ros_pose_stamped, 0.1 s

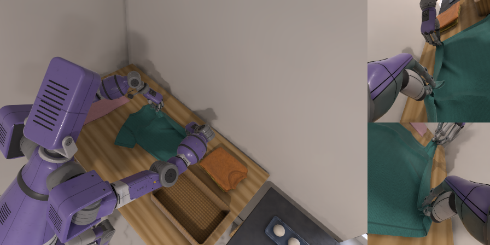R 714 -120 828, 24 0 -97, 20 98 5, 0, tips 18 48 121, 26 59 126, 5 55 126, -12 49 122. L 659 123 886, 15 1 -99, -53 84 -8, 0, tips 12 -47 121, 24 -54 125, 3 -58 127, -12 -49 121. Base. Camera 43 -526 1888, 52 37 -77, 70 -70 13
right_pose: {position: {x: 0.7144, y: -0.1198, z: 0.8276}, orientation: {x: 0.104, y: 0.987, z: 0.011, w: 0.119}}
right_gripper: {position: 0.0000}
right_thumb: {thumb_x: 0.0177, thumb_y: 0.0479, thumb_z: 0.1211}
right_index: {index_x: 0.0256, index_y: 0.0589, index_z: 0.1261}
right_middle: {middle_x: 0.0049, middle_y: 0.0551, middle_z: 0.1257}
right_ring: {ring_x: -0.0121, ring_y: 0.0493, ring_z: 0.1220}
left_pose: {position: {x: 0.6594, y: 0.1233, z: 0.8856}, orientation: {x: -0.281, y: 0.957, z: -0.018, w: 0.071}}
left_gripper: {position: 0.0000}
left_thumb: {thumb_x: 0.0125, thumb_y: -0.0471, thumb_z: 0.1212}
left_index: {index_x: 0.0243, index_y: -0.0542, index_z: 0.1252}
left_middle: {middle_x: 0.0032, middle_y: -0.0579, middle_z: 0.1265}
left_ring: {ring_x: -0.0122, ring_y: -0.0488, ring_z: 0.1214}
base: {forward: 0.0000, left: 0.0000, turn_left: 0.000}

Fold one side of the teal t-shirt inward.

right_pose: {position: {x: 0.7111, y: -0.1202, z: 0.8236}, orientation: {x: 0.104, y: 0.988, z: 0.012, w: 0.115}}
right_thumb: {thumb_x: 0.0198, thumb_y: 0.0726, thumb_z: 0.1069}
right_index: {index_x: 0.0197, index_y: 0.0366, index_z: 0.1163}
right_middle: {middle_x: 0.0051, middle_y: 0.0438, middle_z: 0.1198}
right_ring: {ring_x: -0.0121, ring_y: 0.0492, ring_z: 0.1220}
left_pose: {position: {x: 0.6446, y: 0.1206, z: 0.8726}, orientation: {x: -0.277, y: 0.959, z: -0.017, w: 0.058}}
left_thumb: {thumb_x: 0.0197, thumb_y: -0.0734, thumb_z: 0.1063}
left_index: {index_x: 0.0192, index_y: -0.0351, index_z: 0.1158}
left_middle: {middle_x: 0.0046, middle_y: -0.0439, middle_z: 0.1198}
left_ring: {ring_x: -0.0122, ring_y: -0.0487, ring_z: 0.1214}
base: {forward: -0.0001, left: 0.0000, turn_left: 0.000}
